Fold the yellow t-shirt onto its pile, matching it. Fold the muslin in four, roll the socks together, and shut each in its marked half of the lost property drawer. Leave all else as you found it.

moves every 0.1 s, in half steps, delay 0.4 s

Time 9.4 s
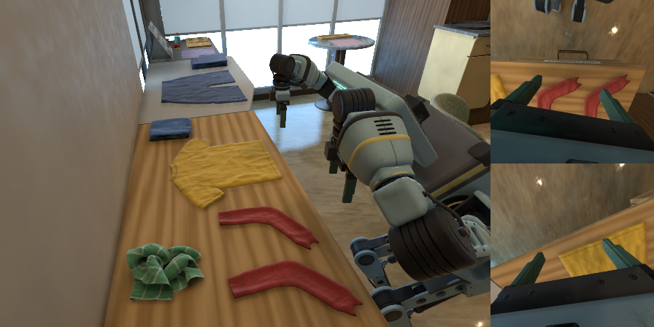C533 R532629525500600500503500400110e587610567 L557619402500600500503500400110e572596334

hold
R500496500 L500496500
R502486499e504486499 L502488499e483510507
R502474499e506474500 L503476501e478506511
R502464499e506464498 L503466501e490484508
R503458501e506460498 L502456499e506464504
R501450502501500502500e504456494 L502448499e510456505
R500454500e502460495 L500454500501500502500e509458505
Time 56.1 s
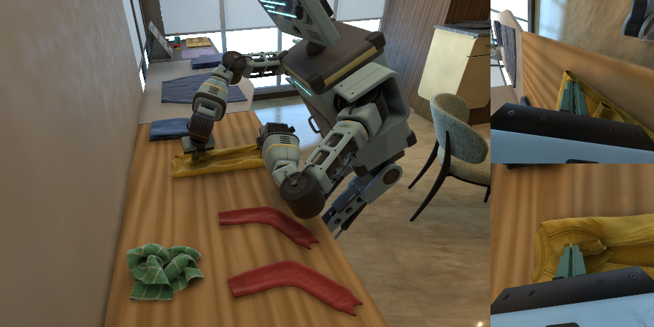C533 R447654499472583548591507540003e487582541 L515656519483567572515574435002e534626403

hold
R500500500500500500519 L500500500500500500513
hold
hold
hold
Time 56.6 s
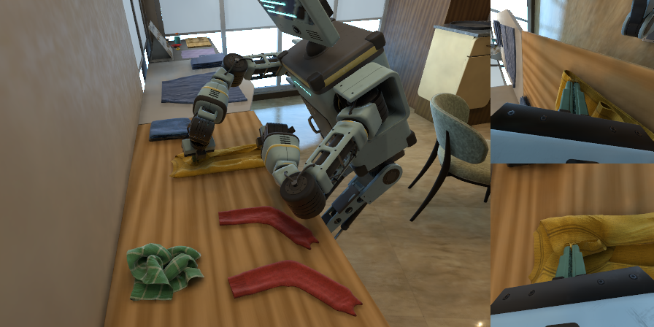C533 R447655498472583548591507540003e487583540 L515656519483567572515574435002e534626403

R501500497497500499500
R502502495493498498500 L502498499
R505502490488498498500 L503496497
R507504484486498497500 L502494493
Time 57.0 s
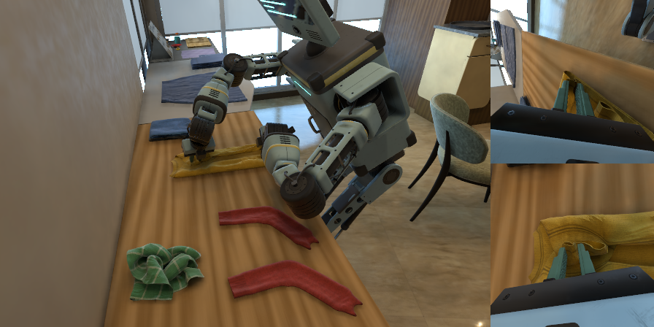C533 R447655498472583548591507540022e487583540 L515656519483567572515574435015e534626403

R508504477481498495500 L502492488
R510504477481498495500 L502492488497500499500e499482492
R509502475481498495500 L504490488496500500500
R509502473481498495500 L504490488496500500500
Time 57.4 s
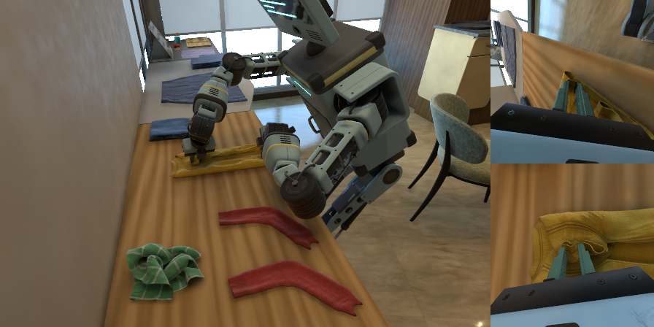C533 R448655496473587542591508541022e486582542 L515655518483567572515574435015e535625402

R509502473481498495500 L503488486495500498500
R510500470481498497500 L502484484493500498500
R510500470481498497500 L502482482488500498500
R509500473481500497500e497494508 L503480480488500498500
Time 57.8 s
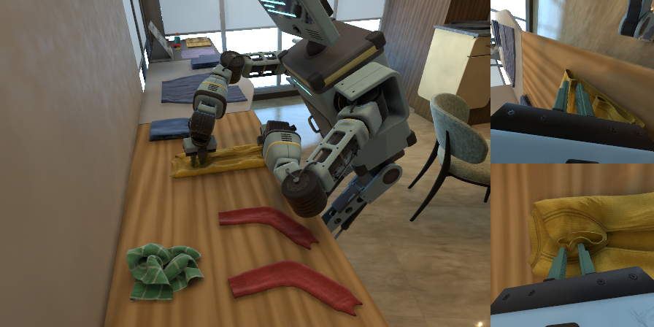C533 R450656491476593528591511541022e484581546 L516653515484569571516573433015e535622400

R506500478485500495500e498496505 L502482482490500497500
R506498483490498497500 L501486487493500498500
R504498488493498498500 L502490493496500500500
L501496497497500499500
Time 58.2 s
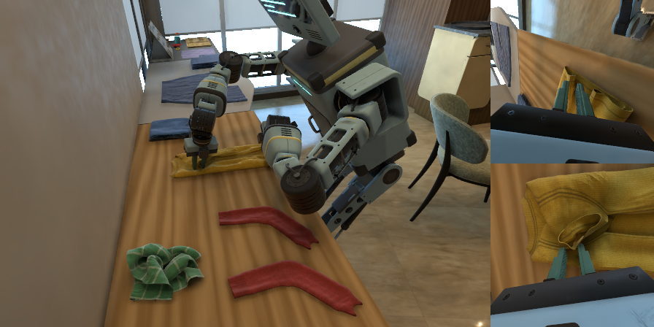C533 R452656485479597515591514540022e484581548 L516649511485574566516568428015e533616399

hold
hold
hold
R500496500500502500508 L499494492499496496515
